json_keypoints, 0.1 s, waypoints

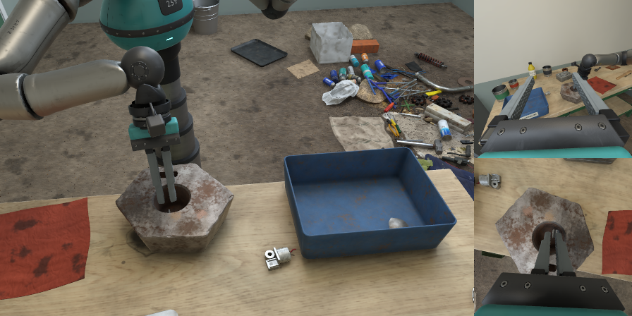R 361 -302 929, 29 -22 -93, -60 -80 0, 10. L 345 57 1200, 43 -90 -7, -90 -43 0, 80. Camera 775 -570 1436, -50 56 -66, 76 65 -3
{"right": {"points": [326.0, -275.7, 1040.5, 369.8, -290.3, 928.7, 352.1, -314.0, 928.8]}, "left": {"points": [293.8, 164.9, 1208.2, 300.1, 35.3, 1199.6, 390.4, 78.3, 1200.0]}}

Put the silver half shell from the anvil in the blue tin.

{"right": {"points": [326.8, -276.6, 1011.6, 370.9, -291.0, 899.9, 353.1, -314.9, 900.0]}, "left": {"points": [293.6, 164.8, 1208.2, 299.9, 35.2, 1199.6, 390.2, 78.2, 1200.1]}}
